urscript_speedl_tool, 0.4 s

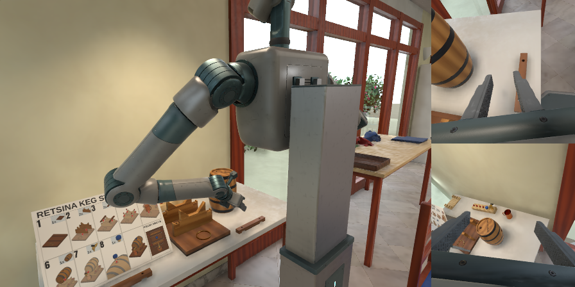R 324 47 1370, -79 59 13, 43 40 81, 128. L 96 525 1028, 40 65 64, 80 9 -59, 41. Base. Camera 636, -1 21 98, 100 3 0

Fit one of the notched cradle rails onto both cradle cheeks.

speedl(in_tool([0.000, 0.002, 0.001, 0.00, 0.00, 0.00]), a=5) # right
rq_move(0) # right
speedl(in_tool([-0.022, 0.041, 0.063, -0.38, -0.39, 0.23]), a=5) # left
rq_move(174) # left
set_base([0.000, 0.000, 0.000])
